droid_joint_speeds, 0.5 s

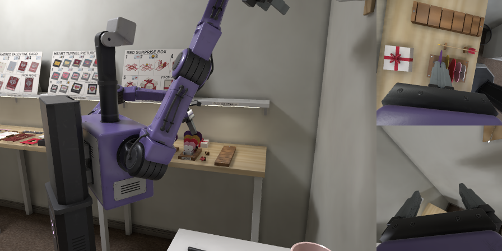R joints 156 15 72 27 68 104 0, 547 -277 673, 89 -11 -44, -25 -93 -27, 94. L joints 131 52 50 92 104 72 -44, 588 248 120, 26 -33 -91, -78 -63 0, 1. Torso joints 562. Base. Camera -241 -913 496, 55 80 -23, 83 -56 0

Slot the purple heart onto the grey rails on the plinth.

[0.00, -0.01, 0.00, -0.01, 0.00, 0.00, 0.00, 0.00, -0.02, 0.00, 0.00, 0.00, 0.00, -0.02, 0.00, 1.00, 0.000, 0.000, 0.000, 0.000]
